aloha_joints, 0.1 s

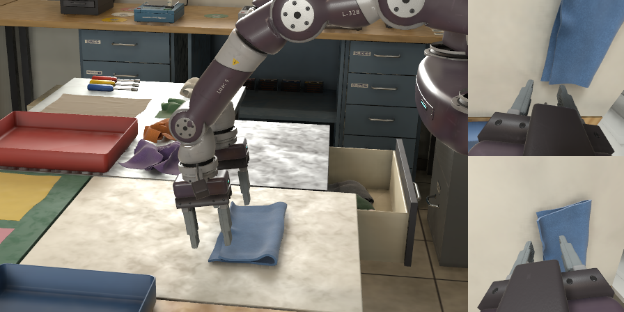R joints -16 79 -2 68 4 43 102, 502 -52 849, -17 0 -98, -98 -1 17, 53. L joints -6 69 20 56 2 45 -84, 515 134 850, -17 0 -99, -99 -1 17, 50. Torso joints 825. Base. Camera 329 1336 1456, 11 -93 -34, -99 -13 2
[-0.112, 1.206, 0.348, 0.972, 0.026, 0.779, -1.472, 0.53, -0.279, 1.387, -0.027, 1.193, 0.069, 0.756, 1.785, 0.56, 0.825, 0.000, 0.000, 0.000]

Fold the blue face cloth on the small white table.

[-0.114, 1.131, 0.380, 1.035, 0.020, 0.733, -1.465, 0.53, -0.282, 1.320, -0.008, 1.265, 0.066, 0.706, 1.789, 0.56, 0.825, 0.000, 0.000, 0.000]
